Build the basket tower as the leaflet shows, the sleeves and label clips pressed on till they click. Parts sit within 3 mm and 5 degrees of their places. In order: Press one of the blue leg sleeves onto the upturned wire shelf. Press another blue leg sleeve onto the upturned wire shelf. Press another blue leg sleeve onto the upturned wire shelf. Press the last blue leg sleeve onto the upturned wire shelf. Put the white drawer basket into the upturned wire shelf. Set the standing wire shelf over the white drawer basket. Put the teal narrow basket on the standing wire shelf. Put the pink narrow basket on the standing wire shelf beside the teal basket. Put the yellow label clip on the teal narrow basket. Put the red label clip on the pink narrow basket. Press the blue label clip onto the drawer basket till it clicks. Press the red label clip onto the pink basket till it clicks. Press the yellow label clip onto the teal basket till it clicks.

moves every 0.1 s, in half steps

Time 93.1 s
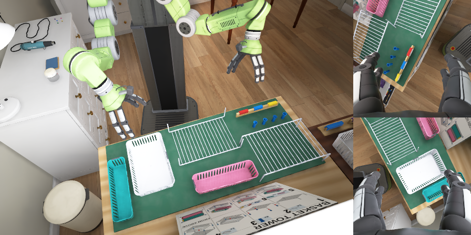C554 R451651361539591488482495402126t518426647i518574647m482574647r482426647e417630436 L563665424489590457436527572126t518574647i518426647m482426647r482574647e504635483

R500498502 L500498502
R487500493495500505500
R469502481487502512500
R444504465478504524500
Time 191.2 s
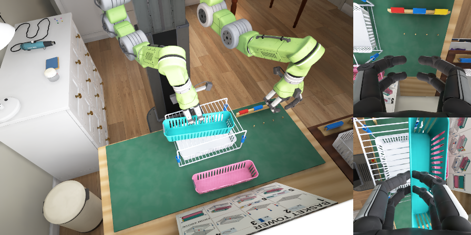C554 R509660366527596489516484403000t519494646i518505646m482504646r482494645e450625433 L588668380500600499596500528020t519518630i518482630m482482631r482517631e551628445

R548524535500476498500
R523520517500488500500
hold
hold
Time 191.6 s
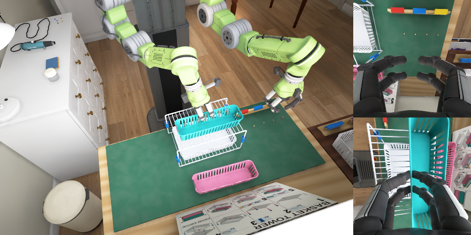C554 R515664371528596492528484405000t519494646i518505646m482504646r482494645e452626433 L588668380500600499596500528020t519518630i518482630m482482631r482517631e551628445

R496500501500500498500
hold
hold
R498506500500500498500
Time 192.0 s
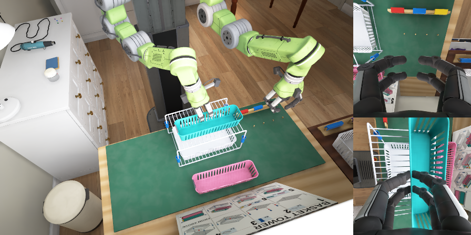C554 R515664371529596493528484405000t519494646i518505646m482504646r482494645e451627433 L588668380500600499596500528020t519518630i518482630m482482631r482517631e551628445

R498514498501500496500
R498518500e498522498 Le500498498
R498516502
R498510502
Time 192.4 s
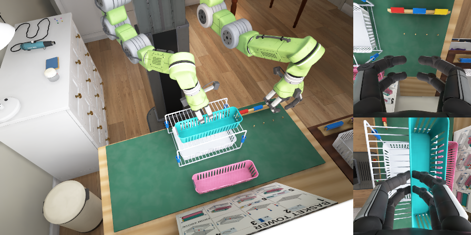C554 R515667370530595493527485405000t519494646i518505646m482504646r482494645e451630433 L588669380500600499596500528020t519518630i518482630m482482631r482517631e551627445

hold
hold
hold
Rt500513494i500480490m500482490r500518491
R498498502t501500500i500499500m500499500r500501500
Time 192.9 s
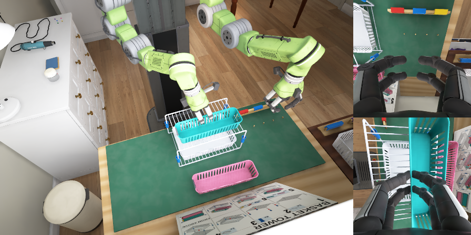C554 R515668370530595493527484405000t519494646i518505646m482504646r482494645e451630433 L588668380500600499596500528020t519518630i518482630m482482631r482517631e551627445

Rt500499500i500501500m500501500r500499500
Rt500499499i500501499m500501499r500499499
Rt500499499i500501499m500501499r500499499
Rt500498500i500502500m500502500r500498500
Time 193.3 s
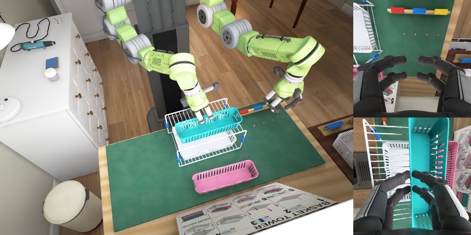C554 R515668370530595493527484405000t519491646i518507646m482507646r482491645e451630433 L588668380500600499596500528020t519518630i518482630m482482631r482517631e551627445

R498496502t500491500i500511500m500511500r500491500
R498472502i500511500r500491501
R498444502t500498501i500503500m500503501r500498501
R501420494501500496500t500497501i500504500m500504501r500496501
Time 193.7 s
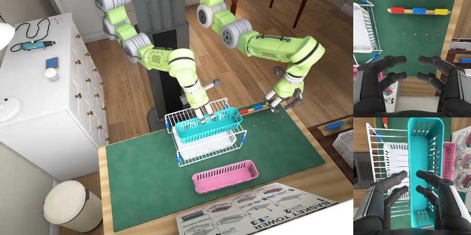C554 R515662370530595493527484405016t519484646i518516646m482516646r482484646e451627433 L588668380500600499596500528020t519518630i518482630m482482631r482517631e551627445

R506412483501500494500t500496500i500504500m500504500r500496500
R516428452502500492500t500496500m500505500r500496500
R527458420504500491500
R536484401504500491500
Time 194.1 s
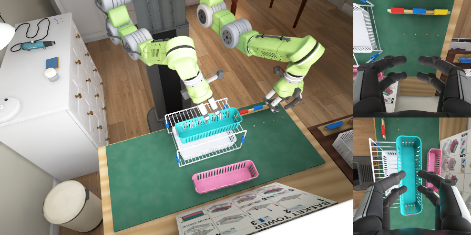C554 R519648361535594495527485405023t519480647i518520646m482519646r482481646e456618423 L588668380501600499596500528020t519518630i518482630m482482631r482517631e551627445

R537496395502500490500
R534512399503500488500
R532526407501500488500
R525554423501502488500
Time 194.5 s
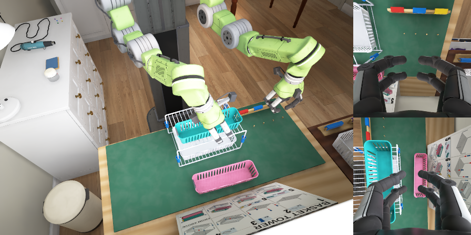C554 R527651340541591499526487404024t519480647i518520646m482520647r482480646e463613406 L588668379501600499596500528020t519518630i518482630m482482631r482517631e551627445

R518580445501502488500
R508602471501502488500
R503610488501500488500
R498614500500500490500
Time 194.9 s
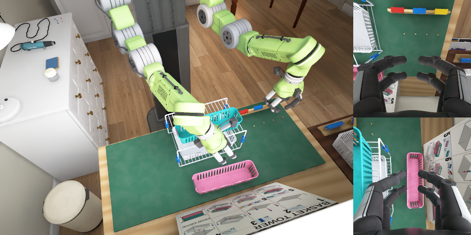C554 R530669332548588500525487404024t519480647i518520646m482520647r482480646e463620400 L588668380500600499596500528020t519518630i518482630m482482631r482517631e551627445

R496612501500502490500
R495596503500502492500
R497574503501500494500
R497544503
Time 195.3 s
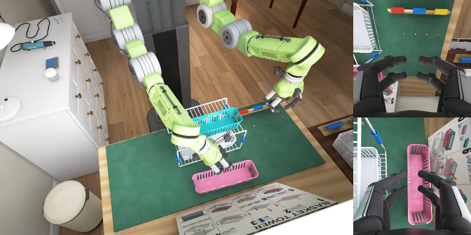C554 R530688332553585501524487404024t519480647i518520646m482520647r482480646e462628400 L588668380500600499596500528020t519518630i518482630m482482631r482517631e551627445

hold
R498502502498502500500
hold
hold
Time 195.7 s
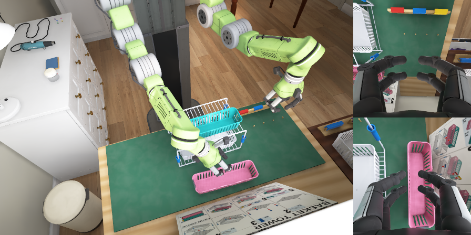C554 R529691332553585501523486404024t519480647i518520646m482520647r482480646e462629401 L588668380500600499596500528020t519518630i518482630m482482631r482517631e551627445

R497524503
R497550503500500498500
R497562503
R498554502t500503500i500497500m500497500r500503500
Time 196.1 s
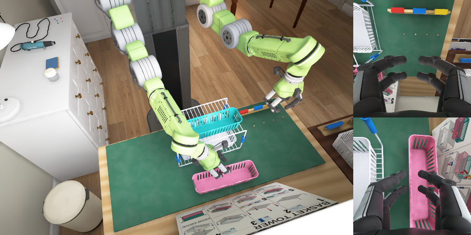C554 R529699332554584501523487404024t519480647i518520646m482520647r482480646e462631400 L588668380500600499596500528020t519518630i518482630m482482631r482517631e551627445

R497542503t500505500i500495500m500495500r500505500
R498526502t500505500m500495500
R498510502t500505500i500495500m500495500r500505500
Rt500505500i500495500m500495500r500505500
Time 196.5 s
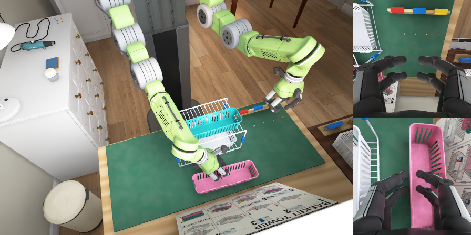C554 R529706332554584501523487404013t519486647i518515647m482515647r482485647e463632399 L588668380500600499596500528020t519518630i518482630m482482631r482517631e551627445

Rt500505500i500495500m500495500r500505500
R500498502t500505500i500495500m500495500r500505500
Rt500505500i500495500m500495500r500505500
Rt500505500i500495500m500495500r500505500
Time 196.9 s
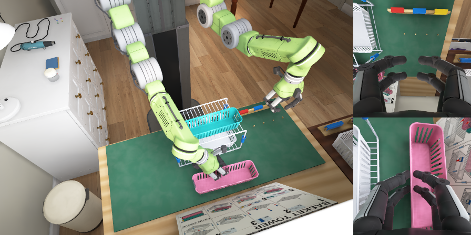C554 R529706332554584501523486404001t519492647i518509647m482509647r482491647e463632399 L588668380500600499596500528020t519518630i518482630m482482631r482517631e551627445

Ri500495500m500495500r500505500
Rt500509495i500487493m500487493r500513493
Rt500518489i500473484m500474484r500526484
Rt500525483i500465474m500465474r500535474
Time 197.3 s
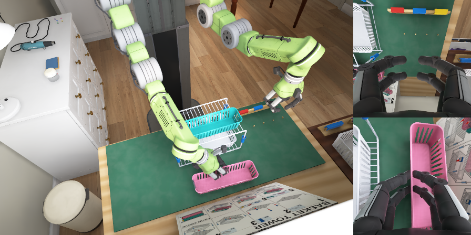C554 R529706332554584501523486404000t519495646i518507646m482507646r482494646e463632399 L588668380500600499596500528020t519518630i518482630m482482631r482517631e551627445

R498496502i500466476m500466476r500533476
R498486502498500500500t500523485r500533477
R497474503496500499500
R497460503
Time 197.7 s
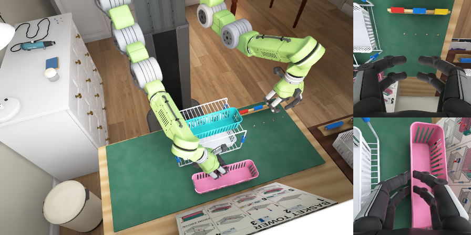C554 R529704332554584500523485404000t519496645i518506646m482506646r482495645e462632400 L588668380500600499596500528020t519518630i518482630m482482631r482517631e551627445

R497450503498502500500
R498424502
R500402502
R500386502
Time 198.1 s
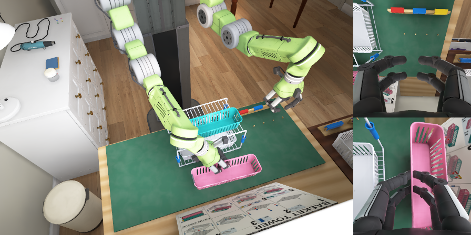C554 R529689332554584498522484404000t519496645i518506646m482506646r482495645e461630403 L588668380500600499596500528020t519518630i518482630m482482631r482517631e551627445

R500382502
R498380502
R498378502
R497378505
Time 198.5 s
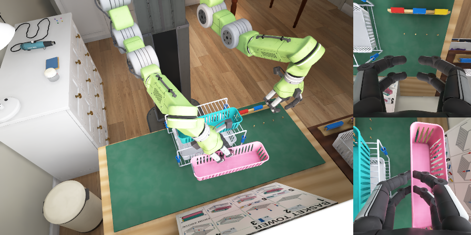C554 R529665332554584498522484404000t519496645i518506646m482506646r482495645e461621403 L588668380500600499596500528020t519518630i518482630m482482631r482517631e551627445

R495382513
R485400540502498500500
R475422570502496500500
R465456597e472512565
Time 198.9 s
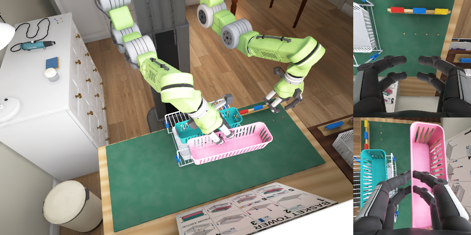C554 R527644340554584499523484404000t519496645i518506646m482506646r482495645e459613407 L588669379500600499596500528020t519518630i518482630m482482631r482517631e551627445

R460482608500496500500
R459498614502496500500
R459500614502496500500
R459502614504496501500
